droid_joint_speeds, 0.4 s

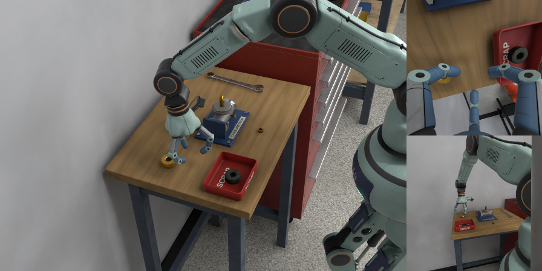R joints 9 45 79 4 59 -123, 547 -79 65, -14 7 -99, -35 93 12, 54, tips 0 -35 137, 30 18 136, -31 18 137. Torso joints 304. Base. Camera 538 982 1054, -2 -75 -66, -100 7 -5

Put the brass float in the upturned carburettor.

[0.03, 0.23, -0.37, -0.11, -0.14, -0.37, 0.62, 0.000, 0.000, 0.000, 0.000, 0.000, 0.000, 0.000, 0.000, 0.000, 0.000, 0.000, 0.000, 0.000]
